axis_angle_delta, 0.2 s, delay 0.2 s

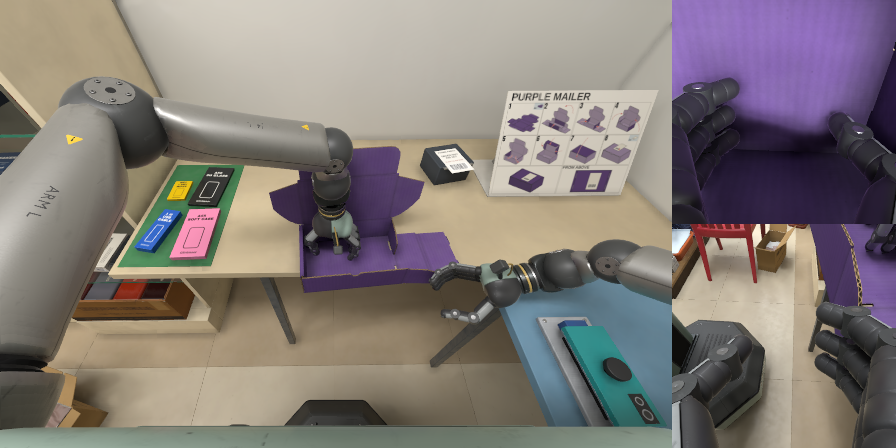R 382 -240 36, -5 90 -44, 99 9 8, 49, tips 0 -34 145, 23 33 147, 0 33 147, -23 33 147. L 523 4 17, -1 -1 -100, -7 100 -1, 73, tips 0 45 144, 23 -42 146, 0 -46 146, -23 -44 146. Base. Head 0 50. Camera 126 -3 594, 64 0 -77, 0 -100 0

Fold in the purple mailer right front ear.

right position: 3.8 3.2 0.2; rotation: 0.98 0.17 0.08 3.7; gripper: 5.0; thumb: 0.0 0.0 0.0; index: 0.0 0.0 0.0; middle: 0.0 0.0 0.0; ring: 0.0 0.1 0.0
left position: 0.0 0.2 -1.1; rotation: 0.40 0.84 -0.36 0.8; gripper: 7.1; thumb: 0.0 -0.2 0.1; index: 0.0 -0.1 0.0; middle: 0.0 0.2 0.0; ring: 0.0 0.1 0.1
base: 0.0 0.0 0.0
